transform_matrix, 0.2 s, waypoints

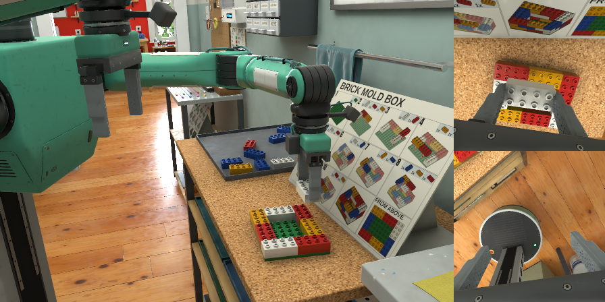R 381 -241 306, 0 0 -100, 0 -100 0, 110. L 664 -23 102, -1 0 -100, 29 -96 -1, 62. Base. Camera 649 -786 451, -18 92 -33, 98 18 -5
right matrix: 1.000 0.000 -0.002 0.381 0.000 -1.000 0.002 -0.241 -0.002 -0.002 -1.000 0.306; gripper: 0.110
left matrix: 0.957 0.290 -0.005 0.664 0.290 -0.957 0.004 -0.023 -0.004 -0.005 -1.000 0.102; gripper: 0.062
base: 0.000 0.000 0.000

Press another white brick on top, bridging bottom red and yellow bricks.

right matrix: 1.000 0.000 -0.001 0.382 0.000 -1.000 0.001 -0.241 -0.001 -0.001 -1.000 0.307
left matrix: 0.960 0.279 -0.005 0.664 0.279 -0.960 0.010 -0.023 -0.003 -0.011 -1.000 0.088; gripper: 0.053
